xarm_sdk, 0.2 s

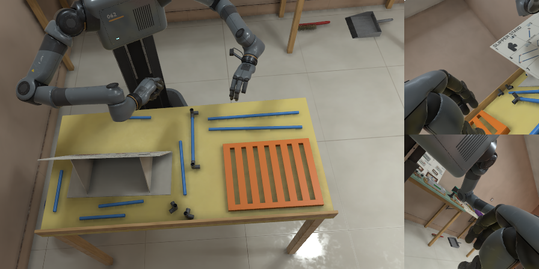R 348 -20 960, -22 48 -85, -46 71 53, 29, tips 17 24 123, 26 70 125, 6 70 125, -13 41 66. L 497 265 929, 45 -45 -77, -55 54 -64, 32, tips 17 -22 124, 26 -71 125, 6 -70 125, -13 -40 67. Base. Camera 1222 -150 2051, -48 17 -86, 43 90 -6
right.set_servo_cartesian([347.6, -20.4, 959.8, 148.2, 3.7, -149.2])
right.set_gripper_position(261)
right.move_thumb(17.1, 23.9, 123.4)
right.move_index(25.6, 69.8, 124.5)
right.move_middle(5.6, 70.0, 124.5)
right.move_ring(-13.1, 40.6, 66.5)
left.set_servo_cartesian([497.3, 264.6, 929.4, -140.1, -0.1, -134.7])
left.set_gripper_position(281)
left.move_thumb(16.6, -22.4, 123.8)
left.move_index(25.7, -70.9, 124.8)
left.move_middle(5.6, -70.4, 124.6)
left.move_ring(-13.1, -40.0, 66.7)
base.move(0.0, 0.0, 0.0)

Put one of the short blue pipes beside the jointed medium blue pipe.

right.set_servo_cartesian([338.6, -51.3, 936.3, 154.4, 4.1, -142.0])
right.set_gripper_position(262)
right.move_thumb(17.1, 23.8, 123.4)
right.move_index(25.5, 69.8, 124.5)
right.move_middle(5.6, 70.3, 124.5)
right.move_ring(-13.4, 40.7, 65.9)
left.set_servo_cartesian([497.1, 264.6, 929.6, -140.1, -0.1, -134.7])
left.set_gripper_position(280)
left.move_thumb(16.8, -22.0, 123.6)
left.move_index(25.8, -71.3, 124.6)
left.move_ring(-13.1, -39.8, 66.7)
